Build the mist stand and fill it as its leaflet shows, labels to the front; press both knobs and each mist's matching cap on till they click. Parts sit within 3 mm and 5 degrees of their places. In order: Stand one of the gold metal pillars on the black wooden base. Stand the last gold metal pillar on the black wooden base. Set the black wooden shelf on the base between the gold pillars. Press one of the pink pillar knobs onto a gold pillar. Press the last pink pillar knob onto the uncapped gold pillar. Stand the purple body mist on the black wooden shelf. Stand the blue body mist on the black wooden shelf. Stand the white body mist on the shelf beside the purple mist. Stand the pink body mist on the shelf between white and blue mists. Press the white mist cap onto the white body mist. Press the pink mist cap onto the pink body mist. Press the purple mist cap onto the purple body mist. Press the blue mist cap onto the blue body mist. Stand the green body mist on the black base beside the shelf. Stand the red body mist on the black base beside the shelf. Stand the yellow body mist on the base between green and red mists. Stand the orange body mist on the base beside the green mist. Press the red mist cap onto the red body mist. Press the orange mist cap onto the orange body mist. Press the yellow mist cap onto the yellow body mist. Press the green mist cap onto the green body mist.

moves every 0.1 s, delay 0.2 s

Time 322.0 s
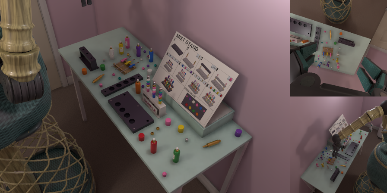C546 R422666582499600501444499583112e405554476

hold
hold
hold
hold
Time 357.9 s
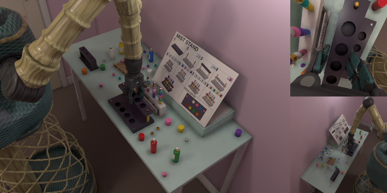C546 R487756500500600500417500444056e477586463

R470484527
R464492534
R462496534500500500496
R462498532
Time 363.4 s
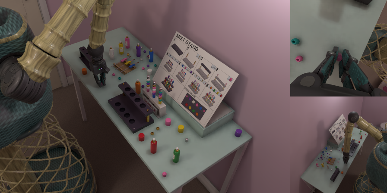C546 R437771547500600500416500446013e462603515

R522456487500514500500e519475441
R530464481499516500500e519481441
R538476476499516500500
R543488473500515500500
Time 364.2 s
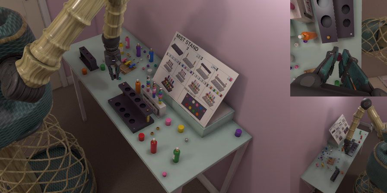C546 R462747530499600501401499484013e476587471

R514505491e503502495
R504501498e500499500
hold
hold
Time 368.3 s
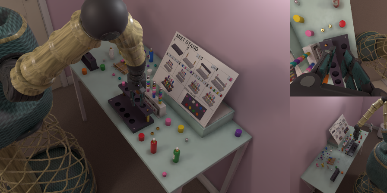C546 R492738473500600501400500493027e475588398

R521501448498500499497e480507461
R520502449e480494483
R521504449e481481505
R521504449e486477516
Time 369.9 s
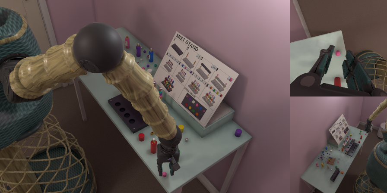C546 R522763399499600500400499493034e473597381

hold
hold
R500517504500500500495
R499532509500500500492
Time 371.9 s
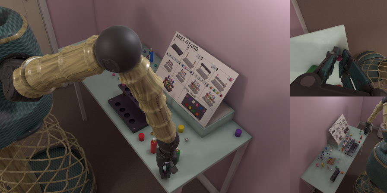C546 R522772402500600500400500493013e483603388

R493459530
R491467538
R489475543
R488483546
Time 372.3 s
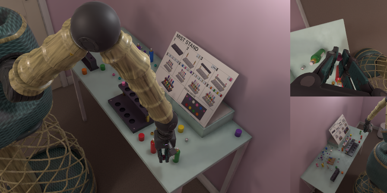C546 R519754413501600499400501493013e472589390

R488490549
R488494551
R488497550
R487499551
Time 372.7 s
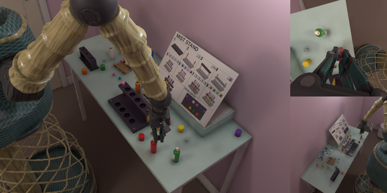C546 R514747433500600499400500493013e470581406

R487500551e504498535
R487500551e503499534
R487500551e502499538
R488501549e501499538
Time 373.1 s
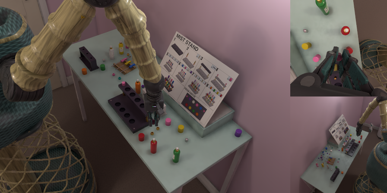C546 R509747455500600499400500493013e472578424

R490504541e502502533
R492506529e504504524
R496505516e504504512
R499502505e502502502
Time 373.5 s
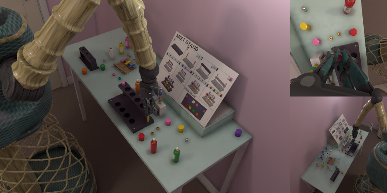C546 R504748474500600499400500493013e472578442

Re501501497
hold
hold
hold
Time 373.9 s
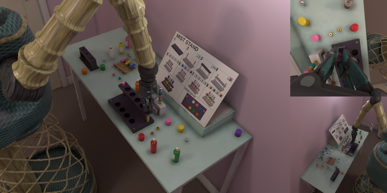C546 R504748476500600500400500493013e473579445

R500502500
R499504500
R499505500
R500506500
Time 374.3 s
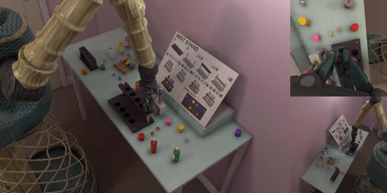C546 R504749476500600500400500493013e474579445

R500506500
R500505500
R500504500
R499505500
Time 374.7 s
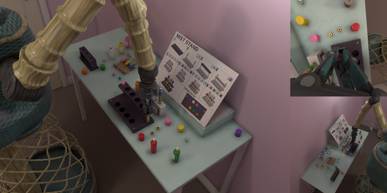C546 R504752476500600500400500493013e475581447

R499506500
R500507500
R500500500
hold
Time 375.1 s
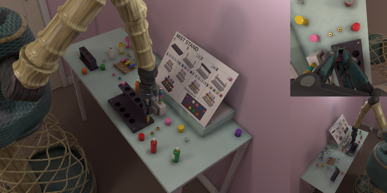C546 R504752476500600500400500493013e476581449

hold
hold
hold
hold
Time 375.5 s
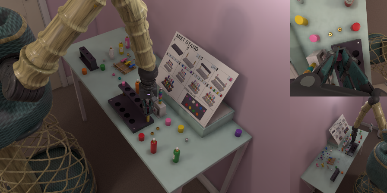C546 R504752476500600500400500493013e476581448

R500500500500500500515
R500500500500500500511
hold
hold
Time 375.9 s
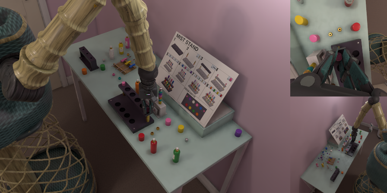C546 R504752476500600500400500493023e476581448

hold
R499489501500502500500
R499472502500505500503
R498460510500509500500
R495457522500514500505
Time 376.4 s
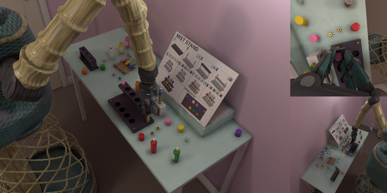C546 R504751476500600500400500494024e475580447

R494463535500516500500
R493472543500515500507
R492480547500512500500
R491484549500511500500
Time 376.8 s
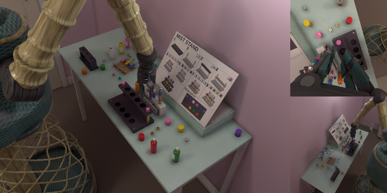C546 R502734485500600500401500513025e462570445

R490488550500510501500
R491491552500509501500
R492494551501508500500
R491495552501508500503
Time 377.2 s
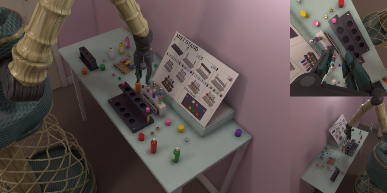C546 R498726506500600499405500530031e454567460

R491496551501507500500
R491498552501507500504
R491499552500507500500
R491500552500506500500
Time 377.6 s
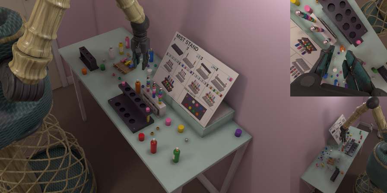C546 R495723529500600500409500542034e449569476

R491501551501506500500
R491502551501506500500
R491503551501507500505
R491503552501507500503
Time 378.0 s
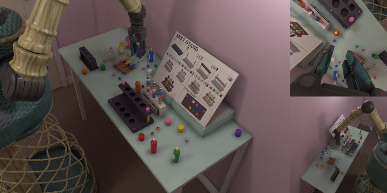C546 R491723552500600499414500551035e445573492

R491505552501507500500
R491507552501508500500e494520532
R491510551500509500500e505522526
R491512550500510500504e516525519
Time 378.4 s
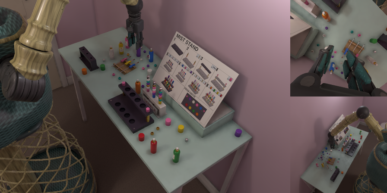C546 R487724575500600500420500559038e440580507

R492515548501510499500e521528517
R491519547501511499500e521532518
R492525544501513500500e522536519
R493533538501515500504e522539519
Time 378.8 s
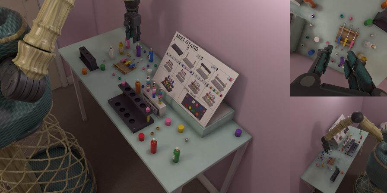C546 R483730597500600499429501571042e445591518

R496537527501515500500e517536518
R498536515501513499500e515530513
R498525506501509499500e512519505
R499510501
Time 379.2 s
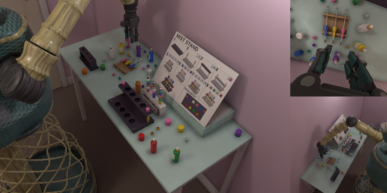C546 R481743614499600499446501584046e453608527

hold
hold
R502502500501500500503
R508510503500501500500
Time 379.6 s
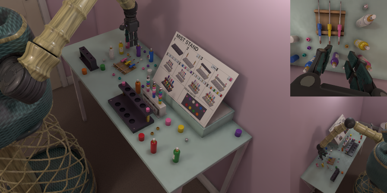C546 R480749615500600500453500588046e456613528

R513518506500502500492
R515523509500503500500
R517524509500503500492
R516521508500502500500
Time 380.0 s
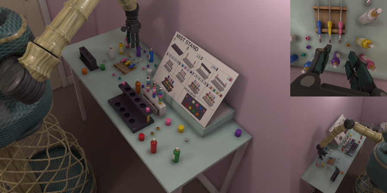C546 R483754617500600500454500589047e458617530

R513517506501502500500
R507511503
hold
R500499500500500499500
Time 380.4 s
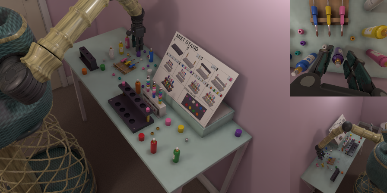C546 R490763620499600500458500591039e462628533

hold
hold
R500500500500500500461
hold
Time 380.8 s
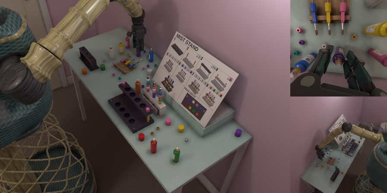C546 R491764620500600500458500591039e462629534

hold
hold
hold
hold
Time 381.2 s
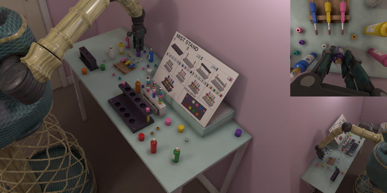C546 R491764620500600500458500591027e462629534

R500481499500497500500
R500463497500494500500
R499451490500491500500e502466479
R497452483500489500500e504464473
R498454475500487500500
